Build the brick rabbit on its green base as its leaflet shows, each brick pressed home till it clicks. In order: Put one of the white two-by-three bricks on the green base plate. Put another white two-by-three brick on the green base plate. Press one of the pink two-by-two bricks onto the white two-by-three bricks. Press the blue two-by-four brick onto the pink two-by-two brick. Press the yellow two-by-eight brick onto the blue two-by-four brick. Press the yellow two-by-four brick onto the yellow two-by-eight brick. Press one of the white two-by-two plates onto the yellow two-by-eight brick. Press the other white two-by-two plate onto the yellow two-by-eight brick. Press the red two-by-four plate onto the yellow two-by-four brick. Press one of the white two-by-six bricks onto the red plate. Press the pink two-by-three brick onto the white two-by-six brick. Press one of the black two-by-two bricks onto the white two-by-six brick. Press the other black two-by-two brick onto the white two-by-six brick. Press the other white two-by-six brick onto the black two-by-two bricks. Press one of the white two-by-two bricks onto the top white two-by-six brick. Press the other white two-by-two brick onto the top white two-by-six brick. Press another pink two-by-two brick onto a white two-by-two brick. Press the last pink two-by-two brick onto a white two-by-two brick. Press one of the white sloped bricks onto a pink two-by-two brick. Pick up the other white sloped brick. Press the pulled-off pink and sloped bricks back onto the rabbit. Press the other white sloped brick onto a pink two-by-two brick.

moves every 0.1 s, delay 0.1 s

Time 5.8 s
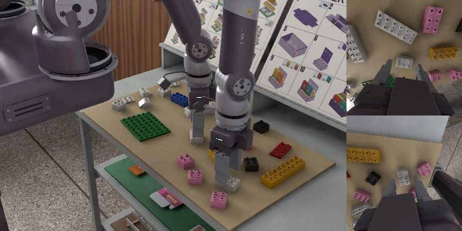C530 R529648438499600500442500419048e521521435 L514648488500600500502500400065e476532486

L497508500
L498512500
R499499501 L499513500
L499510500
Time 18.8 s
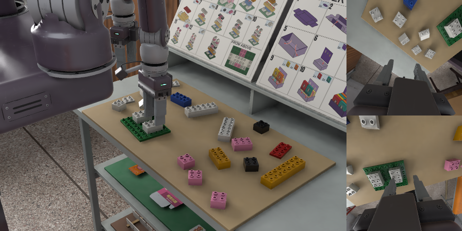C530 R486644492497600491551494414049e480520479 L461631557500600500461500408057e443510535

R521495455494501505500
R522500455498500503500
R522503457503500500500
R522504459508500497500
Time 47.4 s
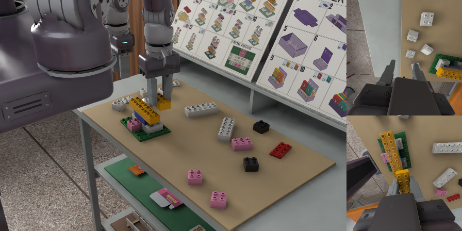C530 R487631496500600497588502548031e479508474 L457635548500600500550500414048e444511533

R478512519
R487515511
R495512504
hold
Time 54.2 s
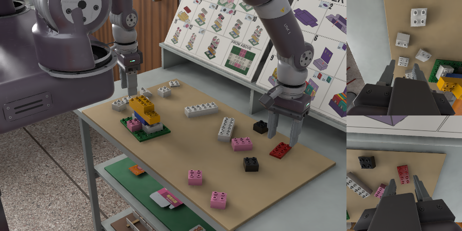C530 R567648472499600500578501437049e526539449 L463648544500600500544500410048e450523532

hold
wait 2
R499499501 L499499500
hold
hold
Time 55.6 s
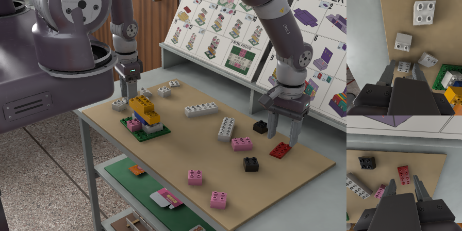C530 R567648473500600500578500438049e526539449 L463656544500600500544500410048e451530533

hold
hold
L500499499500500500460
L500499499500500500460
L499499500500500500463
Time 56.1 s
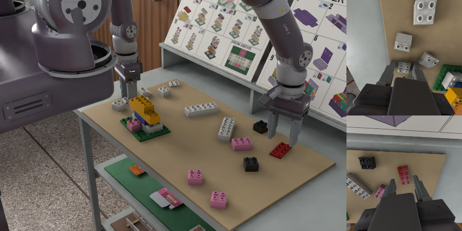C530 R567648473500600500578500438049e526539449 L463656544500600500544500410037e451531533

hold
L499495499500499500500
L500488499500497500500
L499482498498490502500
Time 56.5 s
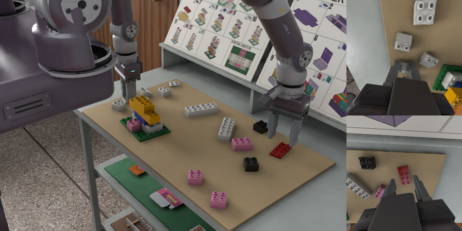C530 R567648473500600500578500438049e526539449 L463655544500600500545500411031e451529533

L498479495495481507500
L499478493495474508500
L501477491498469506500
L502477488501467503500
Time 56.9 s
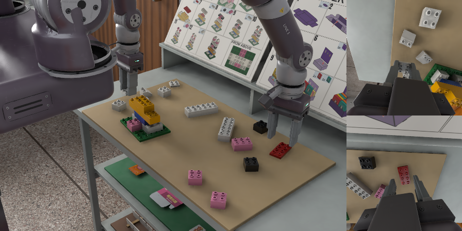C530 R567648473500600500578500438049e526539449 L463647543494600495565500424031e451523532

L503479485503467502500
L503482482503468502500
L504486479502468503500
L505489477502467504500
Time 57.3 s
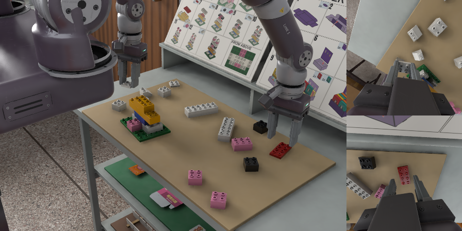C530 R567648473500600500578500438049e526539449 L464639537492600495593505464031e452515527

L505492476502467504500
L505495476503467503500
L505497475504467501500
L506498477505469497500
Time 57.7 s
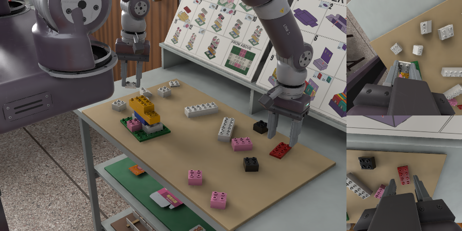C530 R567648473500600500578500438049e526539449 L467635527489599495599511511031e455511519

L507499480506472492500
L505503483505479491500
L504508486
L502509491500497498500
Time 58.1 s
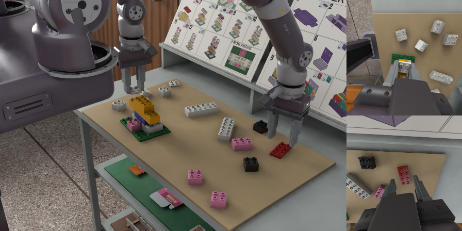C530 R567648473500600500578500438049e526539449 L470635518499600500587501549031e457510512

R499499500 L500505496
L499501499
hold
hold
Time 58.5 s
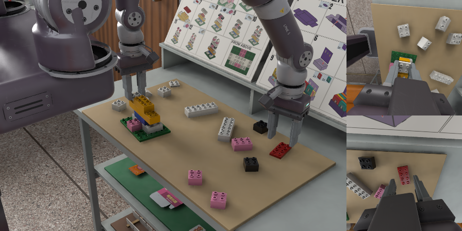C530 R567648473500600500578500438049e526539449 L471638516500600500586500552031e458512510

hold
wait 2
L499500499
L499502498
L500503498
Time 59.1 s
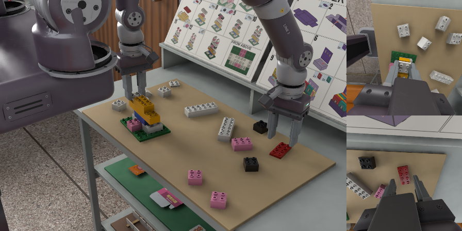C530 R567648473500600500578500438049e526539449 L471638516500600500586500552031e458512510

L500503499
L499501501
L498500501
L498500500
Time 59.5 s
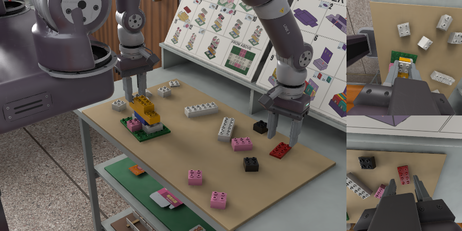C530 R567648473500600500578500438049e526539449 L471639515500600500586500551031e459513510

L498500498
L499500498
L500501499
L500503500
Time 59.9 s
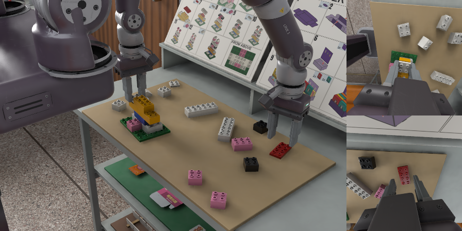C530 R567648473500600500578500438049e526539449 L471639515500600500586500552031e459513510

L499506500
L498508500
hold
L499504499
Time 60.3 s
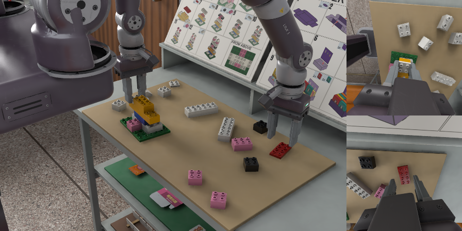C530 R567648473500600500578500438049e526539449 L471640515500600500586500551031e459514510

L499502500
L499501500
hold
hold
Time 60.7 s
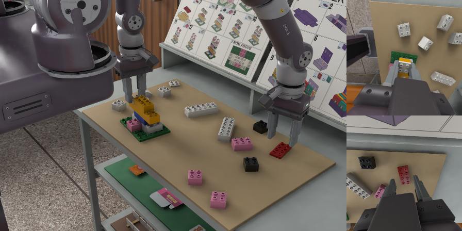C530 R567648473500600500578500438049e526539449 L471640515500600500586500551031e459514510

L499501499500500500518
hold
hold
hold
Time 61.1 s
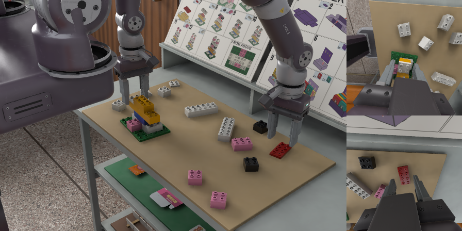C530 R567648473500600500578500438049e526539449 L471641515500600500586500552049e459515510

L499494501
L500486503500498500500
L502482513499492501500
L504483527497484504500
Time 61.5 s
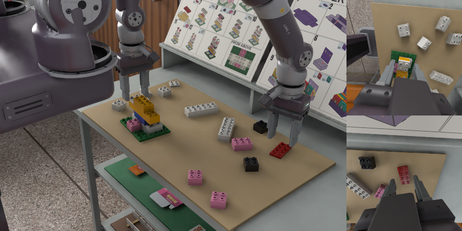C530 R567648473500600500578500438049e526539449 L471637516500600500585500553049e458512510

L508489539496477504500
L513498547497472500500
L519503550499470496500
L524504549501470492500
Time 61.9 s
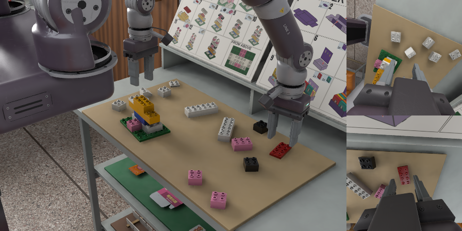C530 R567648473500600500578500438049e526539449 L475634533499600494561505579049e455511521

L528504548502471489500
L530503547502471488500
L531504546501471488500
L533506546500471488500
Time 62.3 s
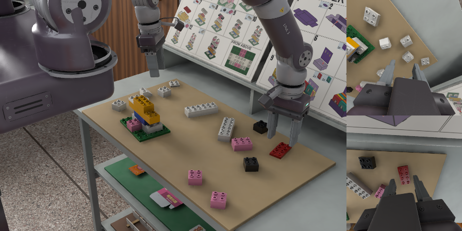C530 R567648473500600500578500438049e526539449 L487636554515599498522498598049e452518531

L530511542499473487500
L525517535499476487500
L517519524500483490500
L508519512501492495500
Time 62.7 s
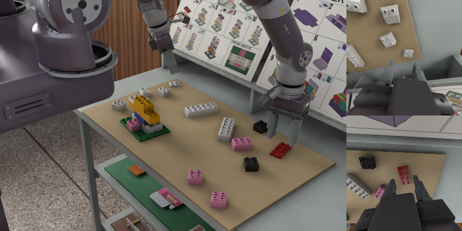C530 R567648473500600500578500438049e526539449 L499642571531595504485500599049e452529538

L503514504
hold
L500501499
hold
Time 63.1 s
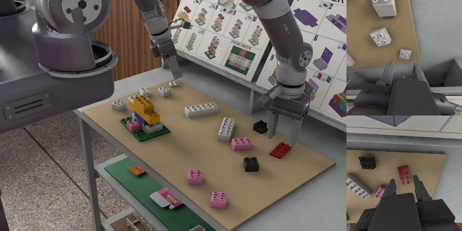C530 R567648473500600500578500438049e526539449 L501646573533594506481500598049e452537539

hold
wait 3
L499503499
L499509499
L499516499
